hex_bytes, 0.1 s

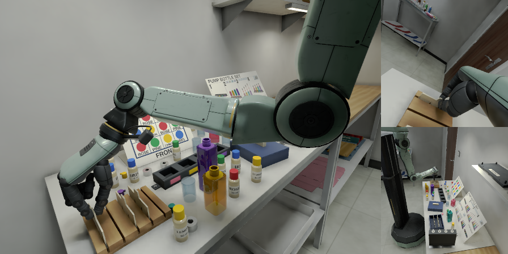R -241 304 361, -6 100 -4, -85 -7 -52, 0, tips 20 46 148, 23 63 150, 8 52 86, -13 48 77. Base. Camera 378, -2 33 94, 100 7 0

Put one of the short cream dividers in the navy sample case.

80080779A800800800FFF8008008007FE7E67EE8007F97EF8008017EB800800800
